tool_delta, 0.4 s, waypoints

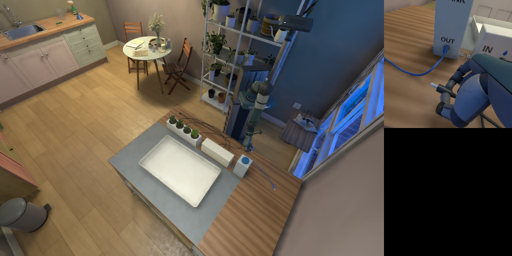R 527 1295 808, 36 86 -37, -75 2 -67, 2, tips 18 34 106, 19 57 108, 6 45 63. Base. Camera 2159, 1 77 63, 100 -2 0

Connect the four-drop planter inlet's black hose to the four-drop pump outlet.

R528544422495511524498t501503498i501495497m500500500 B500500500
